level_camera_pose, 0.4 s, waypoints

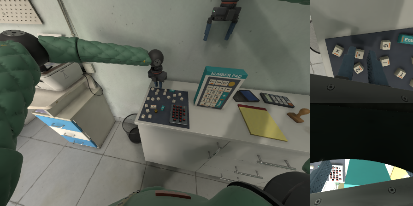R 328 140 637, 0 100 0, 99 0 11, 110. L 26 421 594, 11 98 18, 86 0 -52, 22. Camera 465, 0 70 71, 100 0 0
R582535409500600500599500511110 L506605399511598518586500448022

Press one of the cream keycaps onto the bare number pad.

L506610399510598518586500449022
